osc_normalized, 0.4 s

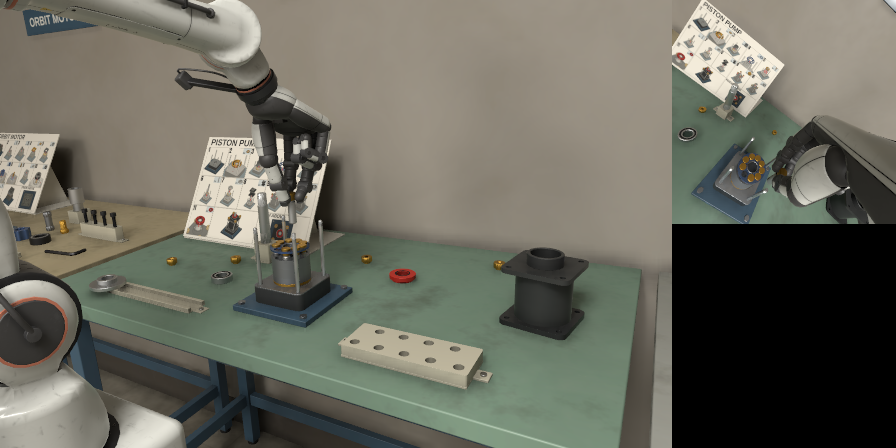R 528 -50 230, 1 -2 -100, 100 -2 1, 3, tips 22 55 176, 33 77 178, 9 80 178, -15 61 80, -31 59 72. Base. Camera -209 -585 432, 82 49 -28, 50 -86 -5

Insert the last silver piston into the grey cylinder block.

[0.041, 0.244, -0.211, 0.000, 0.000, 0.000, 1.00, 0.000, 0.000, 0.000, 0.000, 0.000, 0.000, 0.000, 0.000, 0.000, 0.000, 0.000, 0.000, 0.000, 0.000, 0.000, 0.000, 0.000, 0.000]
